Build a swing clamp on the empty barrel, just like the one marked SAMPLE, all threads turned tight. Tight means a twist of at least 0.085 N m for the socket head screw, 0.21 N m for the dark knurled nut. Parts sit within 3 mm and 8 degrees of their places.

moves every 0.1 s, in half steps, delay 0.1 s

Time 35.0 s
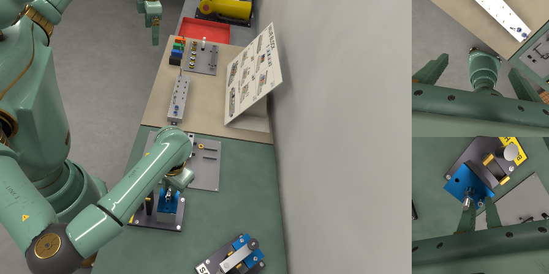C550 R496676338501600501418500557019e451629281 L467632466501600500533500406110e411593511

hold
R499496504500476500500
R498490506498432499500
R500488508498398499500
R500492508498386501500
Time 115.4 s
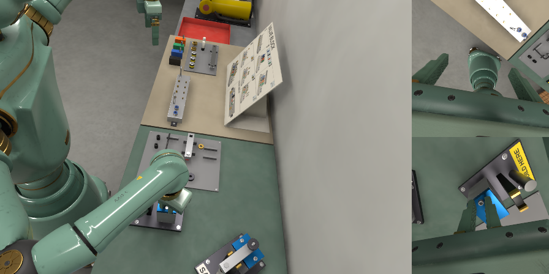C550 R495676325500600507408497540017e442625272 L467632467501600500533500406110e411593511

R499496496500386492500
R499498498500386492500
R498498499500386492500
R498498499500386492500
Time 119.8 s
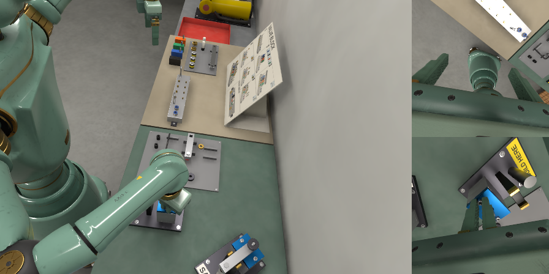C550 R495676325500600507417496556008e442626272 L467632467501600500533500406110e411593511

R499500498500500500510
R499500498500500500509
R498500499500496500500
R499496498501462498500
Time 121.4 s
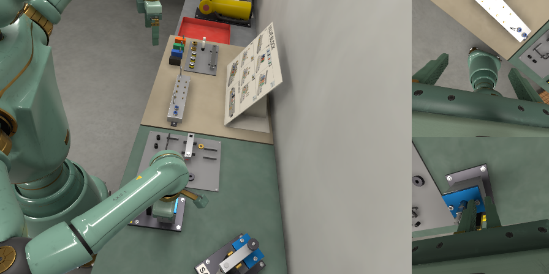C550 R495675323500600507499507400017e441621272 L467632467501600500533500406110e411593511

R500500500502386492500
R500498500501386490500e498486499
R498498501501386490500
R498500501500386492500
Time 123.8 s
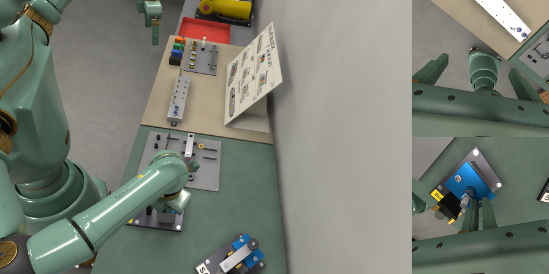C550 R495677325500600508581504442009e441619272 L467632466501600500533500406110e411593511

R500498500498588506500
R500498500499576504500
R500498500501568504500
R500498500501566504500
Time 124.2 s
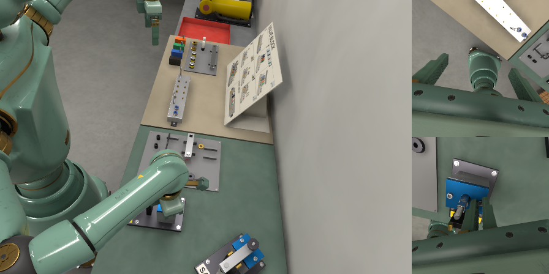C550 R495677325500600507532507406008e442621272 L467631467501600500533500406110e411593511

R500498500499566504500
R500498500499566504500e500498500
R500500500501552504500
R500500500501534502500
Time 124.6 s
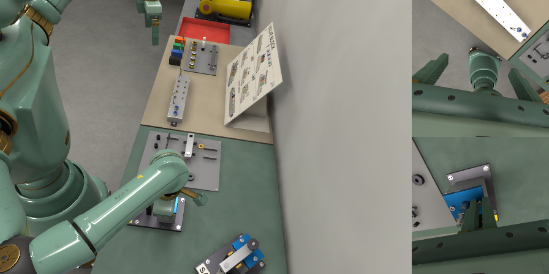C550 R495677325500600507486507401008e442621272 L467632467501600500533500406110e411593511

R498500499499484498500
R498500499499472498500
hold
hold
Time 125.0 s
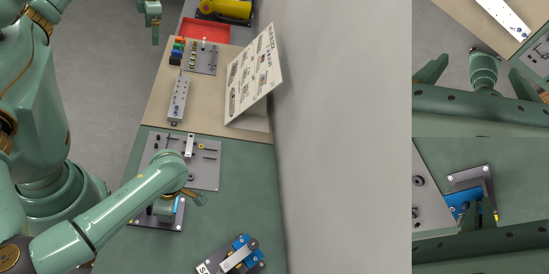C550 R495676325500600507490507401008e442621272 L467632467501600500533500406110e411593511

hold
R500500500501538502500
R501500498501578504500
R501502498500596506500
R500502500500592506500
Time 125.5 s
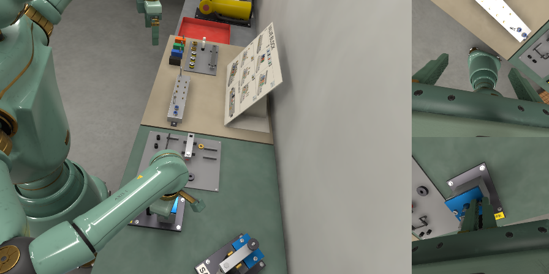C550 R495676325501600508464507407009e442622272 L467632467501600500533500406110e411593511

R498502499501570504500
R498502499501546502500
R498502499499534502500
R499502502499530504500
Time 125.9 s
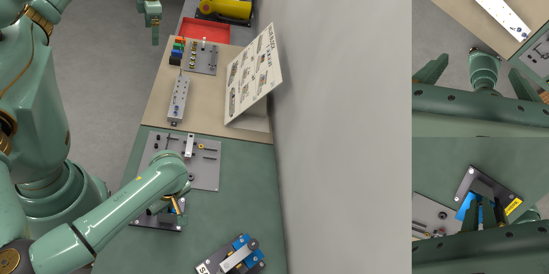C550 R496676325501600508422506438009e441624272 L467632467501600500533500406110e411593511

R499500502499530504500
R499500502501528502500
R499500502502518501500
hold
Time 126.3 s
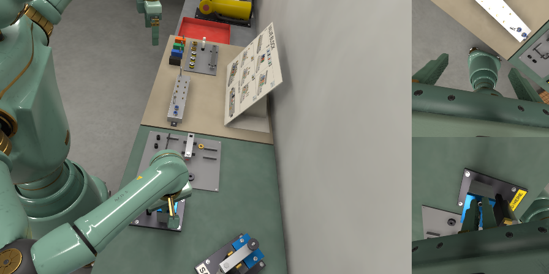C550 R495676325500600507410504457008e442624272 L467632466501600500533500406110e411593511

hold
R500500500500500500510
R500500500500500500509
hold
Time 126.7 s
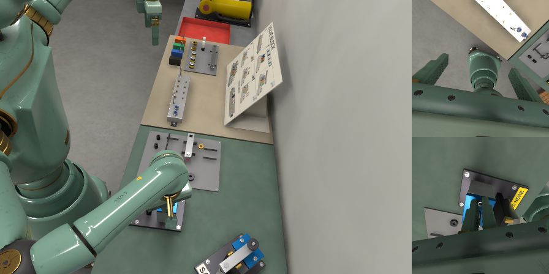C550 R495676325501600508408504460017e442624272 L467631466501600500533500406110e411593511

hold
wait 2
R498482499
R498458499
R499432502
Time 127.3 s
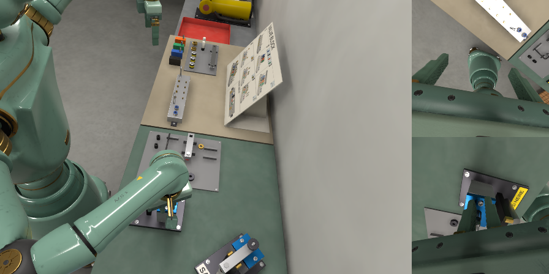C550 R496675325501600508409504460017e442624272 L467632467500600500533500406110e411593511

R501418504500496500503
R504432522501480498500
R507458541499458498506
R509484558499440498500e537474539
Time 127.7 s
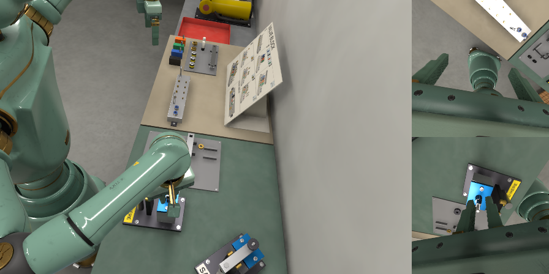C550 R496661326501600508411505454020e443618274 L467631466501600500533500406110e411593511

R512498570499430498504
R513508574499426498500
R513512574499426498503
R513516572499426496500
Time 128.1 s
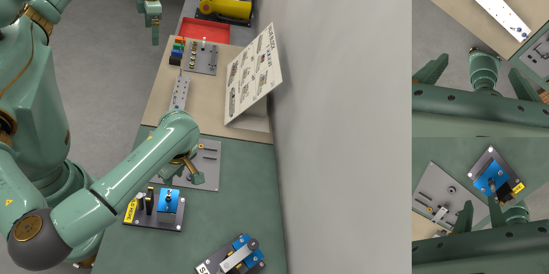C550 R498660340499600506443504418028e451614283 L467632467501600500533500406110e411593511

R511518572501424496500
R511522572501424496500
R512526570501424496505
R512528570499426496500
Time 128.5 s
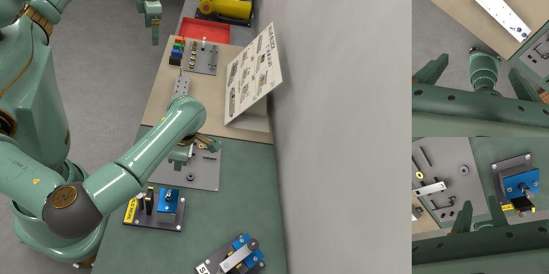C550 R501664356498600505495505400031e459613295 L467632466501600500533500406110e411593511

R512528570499426496500
R512528568499426496500
R512528568501424498504
R514528570501424498500
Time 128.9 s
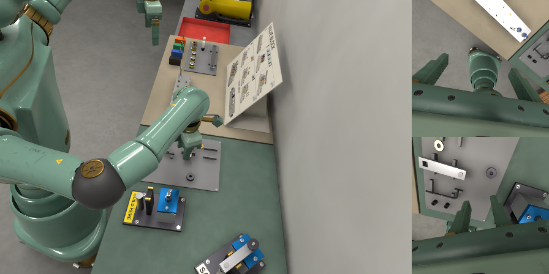C550 R504670370498600502548503412036e466614308 L467632467501600500533500406110e411593511

R514528570501426496500
R512528568499426496500
R512528568499426496504
R512530563501430496500
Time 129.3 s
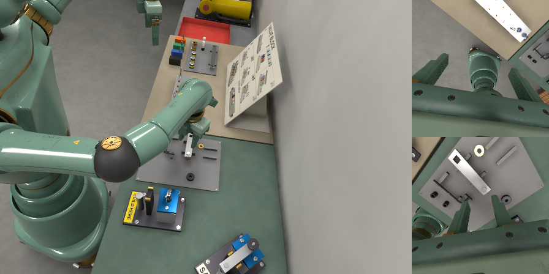C550 R507676385499600501587501451040e469616323 L467632467501600500533500406110e411593511

R510530555501438496500
R507532533501462496500
R503530513501486498500
R501518502
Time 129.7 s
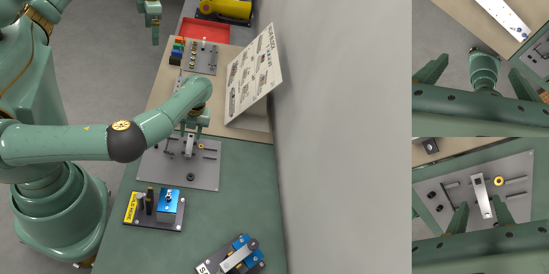C550 R509683397501600500600499491044e470619335 L467632467501600500533500406110e411593511

R500506500
hold
hold
hold
hold
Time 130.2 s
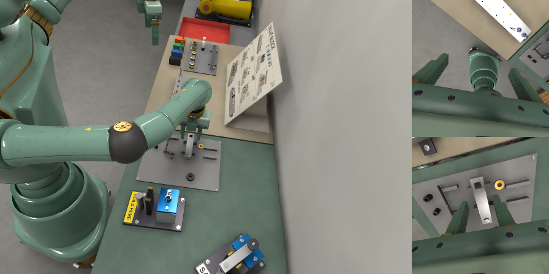C550 R509685397501600501600499492044e470621336 L467632467501600500533500406110e411593511

hold
R499500498
hold
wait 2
R501512498500500500492
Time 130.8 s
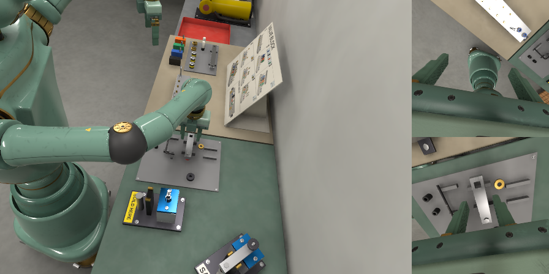C550 R509685397501600501600499492044e470621336 L467632467501600500533500406110e411593511

R502526499
R501532498
R498530499
R498518499
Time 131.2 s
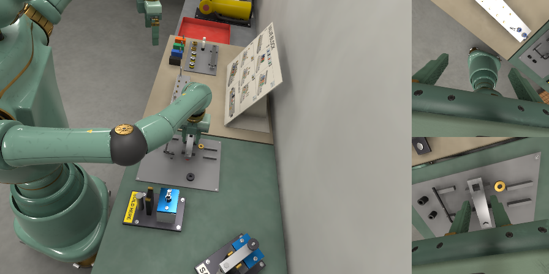C550 R510690396501600501600499492036e470623336 L467632467501600500533500406110e411593511

hold
hold
R498498499500500500464
hold
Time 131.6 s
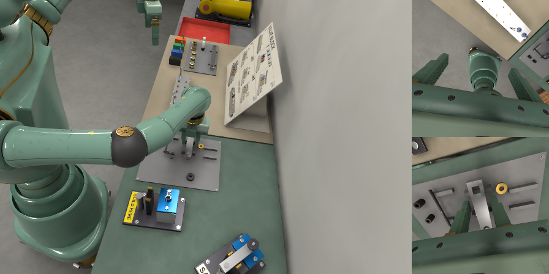C550 R510692396501600501600499492036e470625336 L467632467501600500533500406110e411593511

hold
hold
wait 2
R500478500
R499456496500502500500
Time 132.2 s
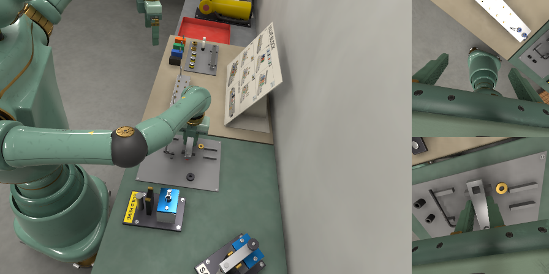C550 R510692396501600501600499492024e470625336 L467632467500600500533500406110e411593511

R492434477500516500500
R484426454500534500500
R477426432500552500500
R473432416499562502500
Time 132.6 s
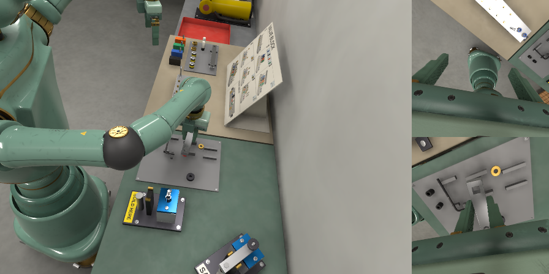C550 R507677388502600501595499470024e469615325 L467632467500600500533500406110e411593511

R471436409499566502500
R469436409499568502500
R469436409499568502500
R470438407499568502500
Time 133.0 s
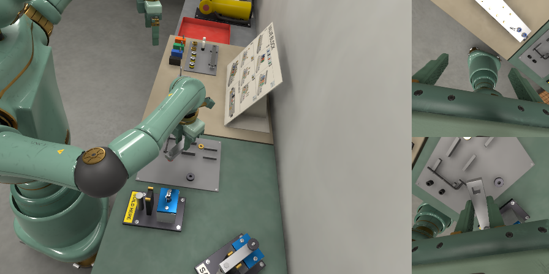C550 R502665371501600501575500433024e465610310 L467632467500600500533500406110e411593511

R468446404499568502500
R467456402498568501500
R466472397498568501500
R466486397499568502500
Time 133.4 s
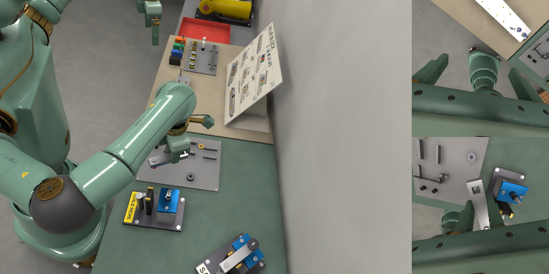C550 R495655351502600501534500406024e456606293 L467632467500600500533500406110e411593511

R468502404499562502500
R473514418499552502500
R483526450498530501500
R493534481
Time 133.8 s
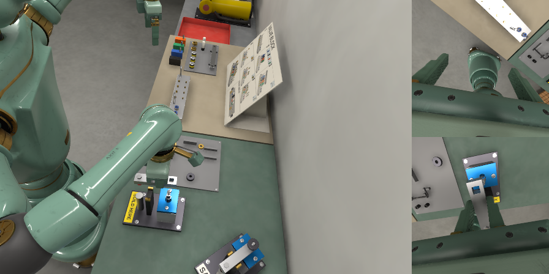C550 R490656333501600501494501400024e445610277 L467631466500600500533500406110e411593511

R499524498500502500500
R500508500
hold
hold
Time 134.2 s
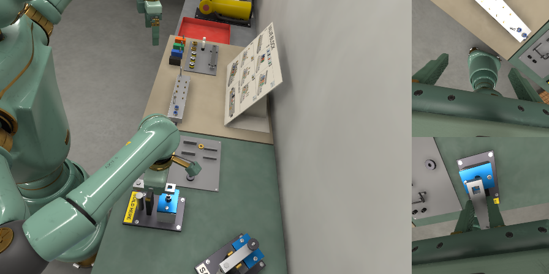C550 R489661332501600501492501400024e443612275 L467632467500600500533500406110e411593511

R496510501498500499500
R493520502
R496524501
R498522499
